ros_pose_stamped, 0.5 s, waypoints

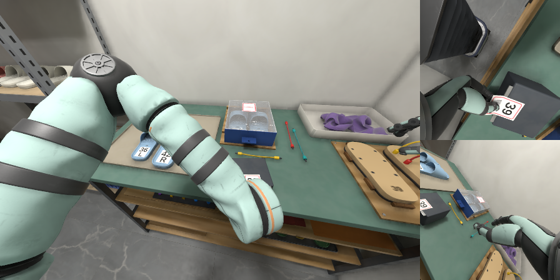R 413 -300 1114, 14 3 -99, 96 26 14, 35, tips 52 47 94, 20 97 100, 3 92 108. L 408 -54 921, 89 -24 -39, 42 6 91, 0, tips 13 -34 105, 17 -44 105, 3 -44 106. Base. Head 11 30. Camera 192 16 1301, 73 17 -67, 19 -98 -4
right_pose: {position: {x: 0.4129, y: -0.3001, z: 1.1139}, orientation: {x: 0.606, y: 0.793, z: 0.055, w: 0.043}}
right_gripper: {position: 0.0351}
right_thumb: {thumb_x: 0.0516, thumb_y: 0.0472, thumb_z: 0.0937}
right_index: {index_x: 0.0201, index_y: 0.0975, index_z: 0.0998}
right_middle: {middle_x: 0.0030, middle_y: 0.0923, middle_z: 0.1079}
left_pose: {position: {x: 0.4077, y: -0.0536, z: 0.9207}, orientation: {x: 0.618, y: 0.561, z: 0.295, w: 0.465}}
left_gripper: {position: 0.0000}
left_thumb: {thumb_x: 0.0129, thumb_y: -0.0340, thumb_z: 0.1050}
left_index: {index_x: 0.0171, index_y: -0.0437, index_z: 0.1046}
left_middle: {middle_x: 0.0030, middle_y: -0.0436, middle_z: 0.1057}
base: {forward: 0.0000, left: 0.0000, turn_left: 0.000}
head: {pan: 0.198, tilt: 0.523}

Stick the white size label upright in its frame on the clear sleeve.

right_pose: {position: {x: 0.4129, y: -0.3004, z: 1.1138}, orientation: {x: 0.606, y: 0.793, z: 0.055, w: 0.043}}
right_gripper: {position: 0.0169}
right_thumb: {thumb_x: 0.0485, thumb_y: 0.0823, thumb_z: 0.0682}
right_index: {index_x: 0.0232, index_y: 0.1109, index_z: 0.0904}
right_middle: {middle_x: 0.0039, middle_y: 0.1076, middle_z: 0.1013}
left_pose: {position: {x: 0.4075, y: -0.0534, z: 0.9208}, orientation: {x: 0.618, y: 0.561, z: 0.294, w: 0.465}}
left_thumb: {thumb_x: 0.0130, thumb_y: -0.0400, thumb_z: 0.1025}
left_index: {index_x: 0.0170, index_y: -0.0414, index_z: 0.1037}
left_middle: {middle_x: 0.0033, middle_y: -0.0403, middle_z: 0.1043}
base: {forward: -0.0002, left: 0.0001, turn_left: 0.000}
